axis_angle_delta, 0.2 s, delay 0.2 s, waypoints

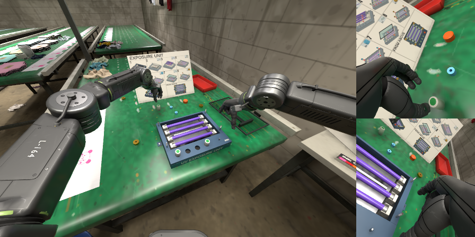R 504 -201 141, 0 0 -100, 97 26 0, 61, tips 13 -11 103, 13 89 104, 5 37 63, -9 34 55, -18 33 50. L 740 119 87, -1 0 -100, -95 32 1, 33, tips 13 -16 104, 20 -62 105, 5 -62 105, -8 -34 55, -18 -33 50. Base. Head 0 42. Camera 139 -1 472, 74 0 -67, 0 -100 0

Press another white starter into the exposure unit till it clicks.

right position: -0.1 0.0 0.0; rotation: -0.19 -0.55 0.81 0.3; gripper: 6.0; thumb: 0.0 0.1 0.0; index: 0.0 0.1 0.0; middle: 0.0 -0.1 0.0; ring: 0.0 0.0 0.0; little: 0.1 0.0 -0.1
left position: 0.4 0.1 -2.2; rotation: 0.52 -0.67 0.54 0.9; gripper: 3.3; thumb: 0.0 0.0 0.0; index: -0.1 -0.1 0.0; middle: -0.1 0.0 0.0; little: 0.0 0.0 0.0
base: 0.0 0.0 0.0
head: -0.1 0.0
